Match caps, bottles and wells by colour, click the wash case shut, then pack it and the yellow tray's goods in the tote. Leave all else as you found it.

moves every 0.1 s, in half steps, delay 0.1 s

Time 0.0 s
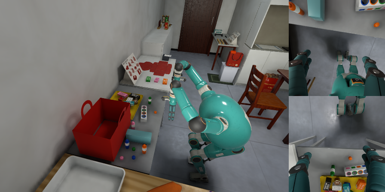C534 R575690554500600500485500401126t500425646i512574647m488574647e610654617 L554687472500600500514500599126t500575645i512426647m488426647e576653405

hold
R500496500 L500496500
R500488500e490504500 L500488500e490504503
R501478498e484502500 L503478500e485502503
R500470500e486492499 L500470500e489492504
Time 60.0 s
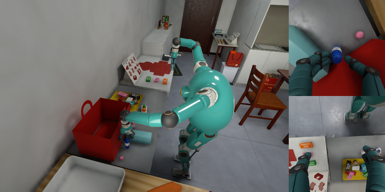C534 R572650602500600500476500403126t500425646i512574647m488574647e632611643 L472722434500600500419500441036t500528645i512475646m488474647e535642402

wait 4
L500504500
L501510498499502502500
L501516498498504503500
L502522501498508506500
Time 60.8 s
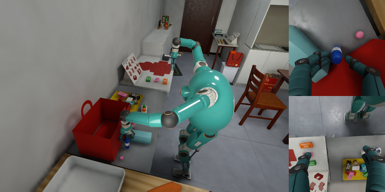C534 R572650602500600500476500403126t500425646i512574647m488574647e632611643 L472723434500600500419500441039t500529645i512472646m488472647e535642402

L502526501497510507500
L502522501495508506500
L500516500496506505500
hold
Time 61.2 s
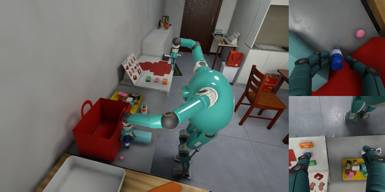C534 R572650602500600500476500403126t500425646i512574647m488574647e632611643 L472728434495600497416494446039t500529645i512472646m488472647e535643402

hold
hold
Lt500496500i500505500m500505500
hold
Li500505500m500505500
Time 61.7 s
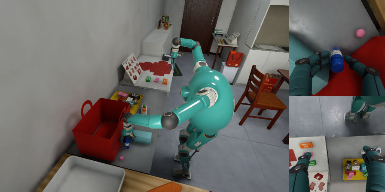C534 R572650602500600500476500403126t500425646i512574647m488574647e632611643 L472729434494600496415493448035t500527645i512474646m488474647e535644402

Lt500496501i500505500m500505500
Li500505500m500505500
Lt500496500i500505500m500505500
Lt500499500i500505500m500505500
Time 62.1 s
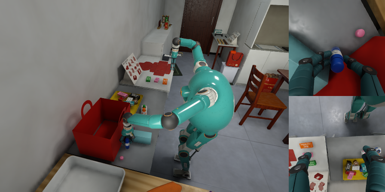C534 R572650602500600500476500403126t500425646i512574647m488574647e632611643 L472729434494600496415493448026t500523646i512480647m488479647e535644402

Lt500496498i500502499m500502499
L500502500t500489497i500506498m500506498
Lt500483494i500509496m500509496
L500498500i500510496m500511496
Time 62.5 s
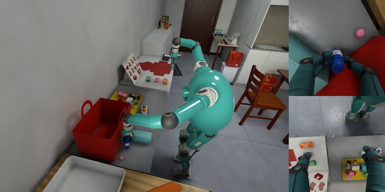C534 R572650602500600500476500403126t500425646i512574647m488574647e632611643 L472729434494600496415493448023t500521645i512481646m488481647e535644402

L502486501i500512496m500512496
L503468502
L508444509500502500500
L515424520500504500500
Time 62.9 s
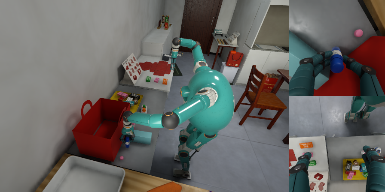C534 R572650602500600500476500403126t500425646i512574647m488574647e632611643 L473725435494600496415493448022t500520645i512482646m488481646e536642401

L524412534500506500500
L531416548500508500500
L532434569500510500500
L531456586501510498500
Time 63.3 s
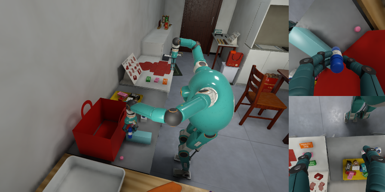C534 R572650602500600500476500403126t500425646i512574647m488574647e632611643 L478707443494600497412493452022t500520645i512482646m488481646e538634399

L531476596501512498500e473492534
L533492600501512498500e468498543
L536502603500510500500
L537508601500510500500
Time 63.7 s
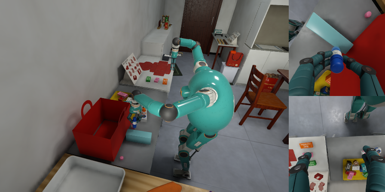C534 R572650602500600500476500403126t500425646i512574647m488574647e632611643 L486702465494600497409493460022t500520645i512482646m488481646e533632405

L539516598501510498500
L538518597501508498500
L539520598501506498500
L541522596500506500500e471516572
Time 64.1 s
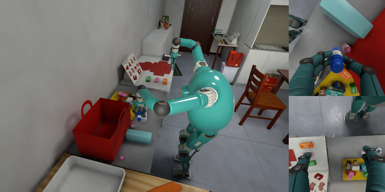C534 R572650602500600500476500403126t500425646i512574647m488574647e632611643 L494706487494600498406494466022t500520645i512482646m488481646e526636418

L539526595500506500500e473516576
L537528591502506501500e478520575
L528532568
L518528545501502498500
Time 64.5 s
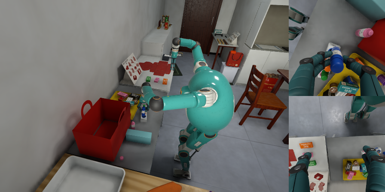C534 R572650602500600500476500403126t500425646i512574647m488574647e632611643 L502712507493600498405493471022t500520645i512482646m488481646e520640435

L509522520501502498500
L502510504
hold
hold
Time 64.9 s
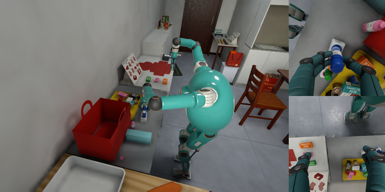C534 R572650602500600500476500403126t500425646i512574647m488574647e632611643 L504716511494600498404494471022t500520645i512482646m488481646e519643440

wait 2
L497504500
L496508499
L497512500501500498500
L497512500
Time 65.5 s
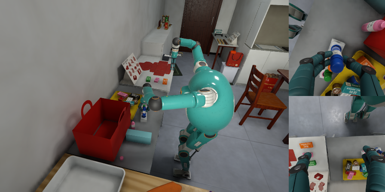C534 R572650602500600500476500403126t500425646i512574647m488574647e632611643 L503717511494600498404494471022t500520645i512482646m488481646e519644440

L498510499
L498510499501500498500
L497510500
L497510500
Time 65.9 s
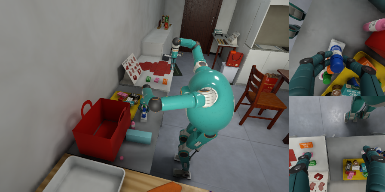C534 R572650602500600500476500403126t500425646i512574647m488574647e632611643 L503719511495600499404495471022t500520645i512482646m488481646e519646440

L500510500
L500512500
L500512500
L501510498
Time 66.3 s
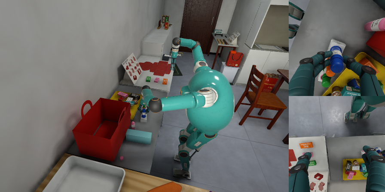C534 R572650602500600500476500403126t500425646i512574647m488574647e632611643 L502722511495600500404495471022t500520645i512482646m488481646e519647440

L501510498
L500510500
L500512500
L500510500
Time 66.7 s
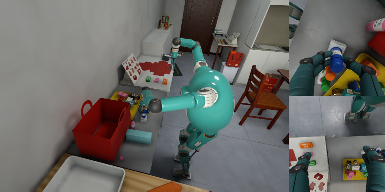C534 R572650602500600500476500403126t500425646i512574647m488574647e632611643 L503724511495600499404495471022t500520645i512482646m488481646e519648440

L500510500
L500510500
L500512500
L500512500
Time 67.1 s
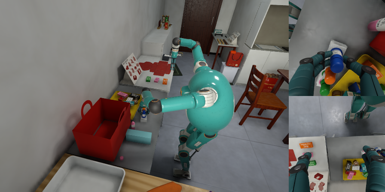C534 R572650602500600500476500403126t500425646i512574647m488574647e632611643 L503726511495600500404495471022t500520645i512482646m488481646e519650440

L500510500
L500510500
L500512500
L501514498
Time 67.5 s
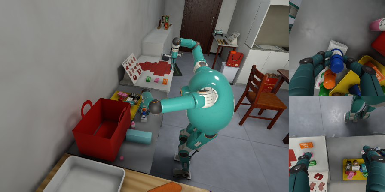C534 R572650602500600500476500403126t500425646i512574647m488574647e632611643 L502729511495600500404495471022t500520645i512482646m488481646e520651441

L500500500
hold
hold
hold
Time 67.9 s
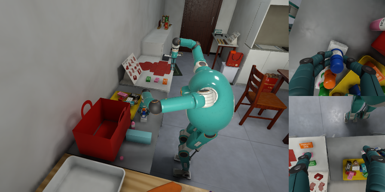C534 R572650602500600500476500403126t500425646i512574647m488574647e632611643 L502729511495600500404495471021t500520645i512482646m488481646e520651441

L501500498
hold
Lt500488496i500509497m500511496
Lt500495499i500504499m500504499
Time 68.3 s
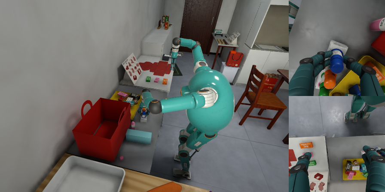C534 R572650602500600500476500403126t500425646i512574647m488574647e632611643 L502729511495600500404495471021t500520645i512482646m488481646e520651441

Lt500501500i500499500m500499500
Lt500502500i500498500m500498500
Lt500503500i500497500m500497500
Lt500503500i500496500m500496500
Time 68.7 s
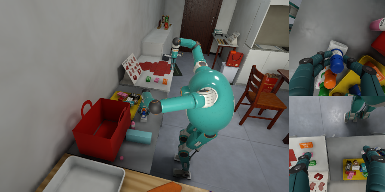C534 R572650602500600500476500403126t500425646i512574647m488574647e632611643 L502729511495600500404495471025t500522645i512480646m488479646e520651441

Lt500509500i500490500m500490500
Lm500492500
Li500493500m500494500
hold
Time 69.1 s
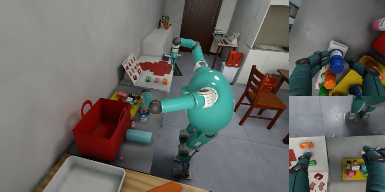C534 R572650602500600500476500403126t500425646i512574647m488574647e632611643 L502729511495600499404495471041t500530646i512472646m488472646e520651441

hold
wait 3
L500498500
L500490500
L500478500
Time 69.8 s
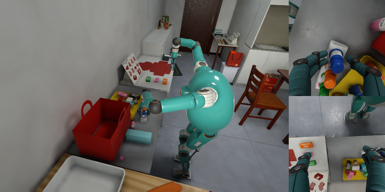C534 R572650602500600500476500403126t500425646i512574647m488574647e632611643 L503728511495600500404495471045t500532645i512469646m488469646e520651441

L503460500
L501444498
L488434486502494501500
L478434467504488501500
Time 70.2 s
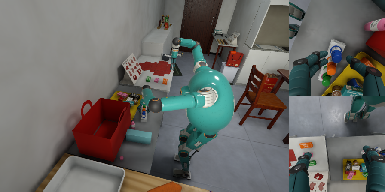C534 R572650602500600500476500403126t500425646i512574647m488574647e632611643 L503718510495600500405495471045t500532645i512469646m488469646e519647439

L463450447507480503500
L450472432509474502500
L445488425512472502500
L443498424510470503500
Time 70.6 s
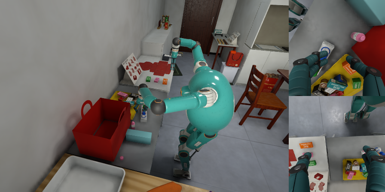C534 R572650602500600500476500403126t500425646i512574647m488574647e632611643 L494709498493600505411496455045t500532645i512469646m488469646e522641428

L445510425510470503500
L448520430512472502500e523502452
L460532448509480502500
L478540470504488501500
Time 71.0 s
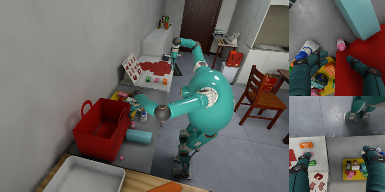C534 R572650602500600500476500403126t500425646i512574647m488574647e632611643 L482712482489599512423499436045t500532645i512469646m488469646e527641415

L492532488
L497516498502498501500
hold
hold
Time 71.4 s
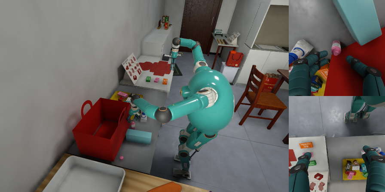C534 R572650602500600500476500403126t500425646i512574647m488574647e632611643 L480717480488598513425500434045t500532645i512469646m488469646e528644413

L502516501
L502532504
L503544502
L502546501
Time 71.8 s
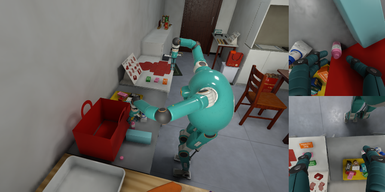C534 R572650602500600500476500403126t500425646i512574647m488574647e632611643 L480722480488598513425500434045t500532645i512469646m488469646e528646413

L502540501
L499526502
hold
L502504501
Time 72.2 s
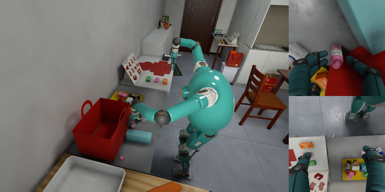C534 R572650602500600500476500403126t500425646i512574647m488574647e632611643 L480730481488598513425500434045t500532645i512469646m488469646e528650415

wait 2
Lt500496500i500504500m500504500
Lt500495500m500505500
Lt500495500i500504500
Lt500495500i500504500m500505500
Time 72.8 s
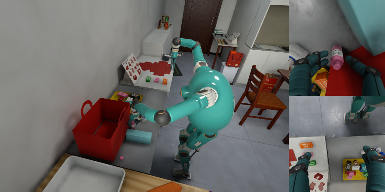C534 R572650602500600500476500403126t500425646i512574647m488574647e632611643 L480730481488598513425500434040t500529645i512472646m488472646e528650415

Lt500495500i500504500m500505500
Lt500495500i500504500m500505500
Lt500495500i500504500m500505500
Lt500495500i500504500m500505500
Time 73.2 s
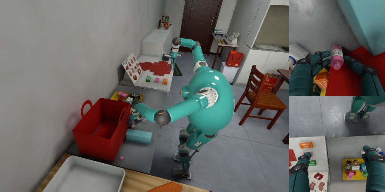C534 R572650602500600500476500403126t500425646i512574647m488574647e632611643 L480730481488598513425500434029t500523645i512476646m488478646e528650415

Lt500499500i500504500m500505500
Lt500501500i500504501m500499500
Lt500496499i500501500m500502499
Lt500489497i500504499m500506498
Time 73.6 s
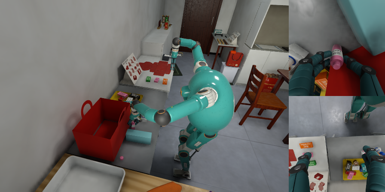C534 R572650602500600500476500403126t500425646i512574647m488574647e632611643 L480730481488598513425500434025t500522646i512480647m488480647e528650415

Lt500484495i500507497m500511497
Lt500488496i500507497m500509497
L500498500i500508497m500510497
L500486500500502500500
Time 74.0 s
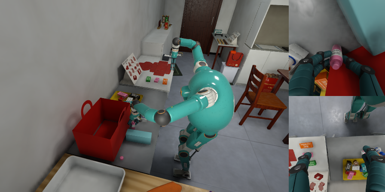C534 R572650602500600500476500403126t500425646i512574647m488574647e632611643 L480730481488598513425500434022t500519646i512480646m488480647e528650415

L505472504
L521456519500510500500
L540448537498518499500t500489496
L562452547498522499500t500487495i500510497m500512496
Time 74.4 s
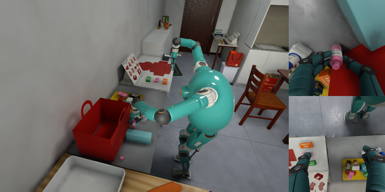C534 R572650602500600500476500403126t500425646i512574647m488574647e632611643 L482724482489598513423500436022t500519646i512480646m488480647e528648414

L580466551498524499500t500486494i500511496m500513496e494478511
L587472554498524499500t500485494
L590476554500522500500
L592482551501520498500
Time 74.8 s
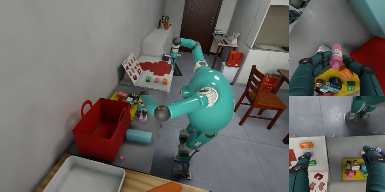C534 R572650602500600500476500403126t500425646i512574647m488574647e632611643 L498715493491599514413499451021t500519645i512480646m488480647e526643416

L592482551500520497500
L592484555501522498500
L588484560500522500500
L577486570500524500500e477500571
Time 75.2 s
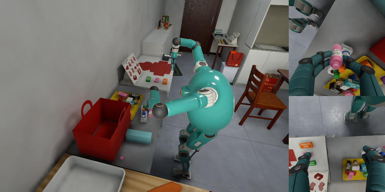C534 R572650602500600500476500403126t500425646i512574647m488574647e632611643 L519712505494599515406500466021t500519645i512480646m488480647e524643423

L557488579501528498500e478500582
L518494583501528498500e482504583
L477500584501526498500
L442504576501522498500
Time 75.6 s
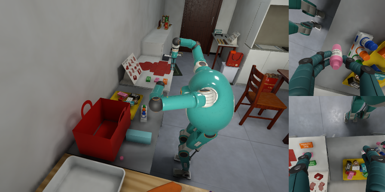C534 R572650602500600500476500403126t500425646i512574647m488574647e632611643 L531709522497599516401500485021t500519645i512480646m488480647e519644440

L421508567502518501500
L413512558502516501500
L415514552502514501500
L432520543502512501500
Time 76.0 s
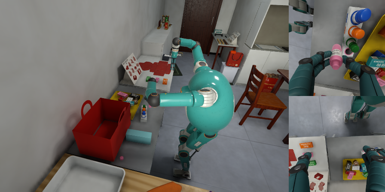C534 R572650602500600500476500403126t500425646i512574647m488574647e632611643 L515711537500599516400500500021t500519645i512480646m488480647e518646454

L456526529502508501500
L477520513
L493510502
hold
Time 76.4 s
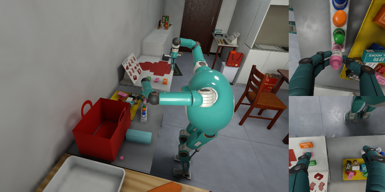C534 R572650602500600500476500403126t500425646i512574647m488574647e632611643 L504716544502599517400501507021t500519645i512480646m488480647e519649462

hold
hold
hold
L498504499
L496508499
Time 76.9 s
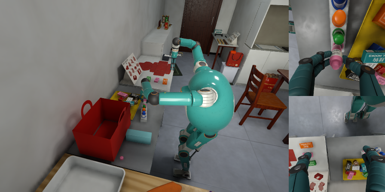C534 R572650602500600500476500403126t500425646i512574647m488574647e632611643 L504716544501599517400500506021t500519645i512480646m488480647e519650462

L496510499501500498500
L496510499
L494510498
L497510498501500498500
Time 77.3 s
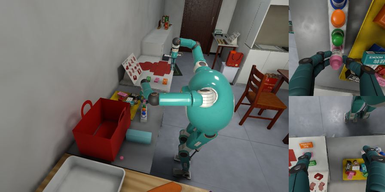C534 R572650602500600500476500403126t500425646i512574647m488574647e632611643 L504718544502598517400501506021t500519645i512480646m488480647e519651462

L498510499
L498510499
L500512500
L500512500
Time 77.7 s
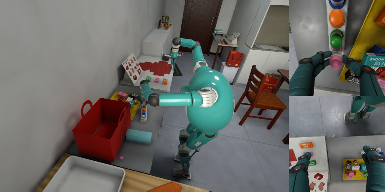C534 R572650602500600500476500403126t500425646i512574647m488574647e632611643 L503720544503598518400501506021t500519645i512480646m488480647e520652462

L500510500
L500510500
L500512500
L500512500
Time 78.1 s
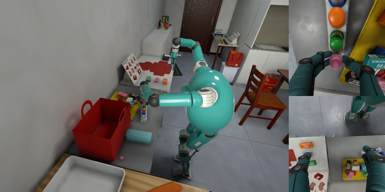C534 R572650602500600500476500403126t500425646i512574647m488574647e632611643 L503723544503598518400502506021t500519645i512480646m488480647e520654462

L500510500
L501510498
L501512498
L500512500
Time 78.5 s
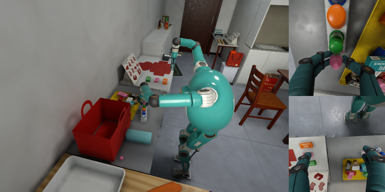C534 R572650602500600500476500403126t500425646i512574647m488574647e632611643 L503725544502598518400501506021t500519645i512480646m488480647e520655462

L500510500
L500510500
L500510500
L500510500t500489496i500509497m500511497
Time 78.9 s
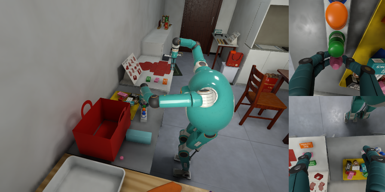C534 R572650602500600500476500403126t500425646i512574647m488574647e632611643 L503728544503598518400501506021t500519645i512480646m488480647e520657462

L500510500t500490497i500508498m500510497
L500514500i500509497
L500516497t500488496i500510497m500512497
L500500497t500486495i500511497m500513496
